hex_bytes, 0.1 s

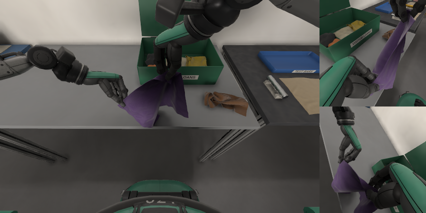R 20 213 261, 0 100 -5, -64 4 76, 0, tips 17 42 122, 21 58 125, 4 57 125, -13 53 121, -28 55 110. L -123 327 259, 40 82 -41, -61 -9 -79, 0, tips 15 -41 125, 21 -52 126, 4 -49 126, -13 -47 122, -28 -49 110. Base. Head 0 46. Camera 474, 0 81 59, 100 0 0

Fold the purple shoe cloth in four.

800800800800800800FFF80080080080080080080080080080080080080080080080584975B83E74E785FFF800800800800800800800800800800800800800800800800800800800800
